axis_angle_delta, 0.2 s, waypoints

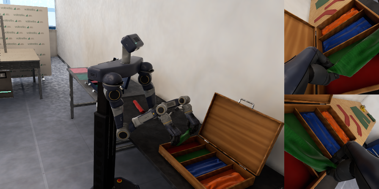R 466 -38 996, 0 2 -100, 99 -14 0, 1, tips 12 35 125, 21 50 125, 4 52 126, -12 47 122, -27 49 109. L 515 158 997, 0 -1 -100, -93 38 0, 0, tips 19 -36 126, 21 -52 126, 3 -48 126, -12 -47 122, -27 -48 109. Base. Camera 848 -1296 1799, -43 83 -35, 87 48 8

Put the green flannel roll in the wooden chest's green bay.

right position: -0.1 0.0 0.1; rotation: -0.19 0.11 0.98 0.7; gripper: 0.0; thumb: 0.6 2.7 -1.1; index: -0.2 -1.4 -0.6; middle: 0.1 -0.7 -0.4; ring: 0.0 0.0 0.0; little: 0.0 0.1 0.0
left position: -0.1 0.1 0.1; rotation: -0.65 0.31 0.70 0.7; thumb: -0.1 -2.9 -1.2; index: -0.1 1.7 -0.7; middle: 0.2 0.7 -0.4; ring: 0.0 0.0 0.0; little: 0.0 -0.1 0.0
base: 2.4 -1.1 -3.7
